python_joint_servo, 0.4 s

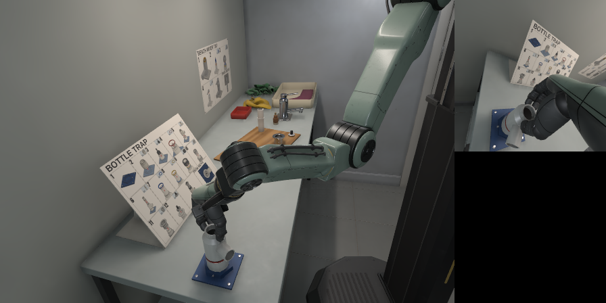R joints -40 30 81 -39 -107 78, 605 282 139, 0 0 -100, 63 -78 0, 34, tips 18 30 149, 31 83 150, 8 83 150, -13 51 69. Torso joints 735. Base. Camera 487 779 617, 11 -88 -47, -99 -7 -10
arm.servo_j([-0.703, 0.517, 1.407, -0.685, -1.867, 1.369])
arm.gripper.move(0.034)
arm.move_thumb(0.018, 0.030, 0.149)
arm.move_index(0.031, 0.083, 0.150)
arm.move_middle(0.008, 0.083, 0.150)
arm.move_ring(-0.013, 0.051, 0.069)
torso.move(0.735)
base.move(0.000, 0.000, 0.000)

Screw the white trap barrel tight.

arm.servo_j([-0.693, 0.468, 1.496, -0.654, -1.797, 1.219])
arm.gripper.move(0.037)
arm.move_thumb(0.018, 0.029, 0.149)
arm.move_index(0.031, 0.084, 0.150)
arm.move_middle(0.008, 0.086, 0.150)
arm.move_ring(-0.013, 0.051, 0.070)
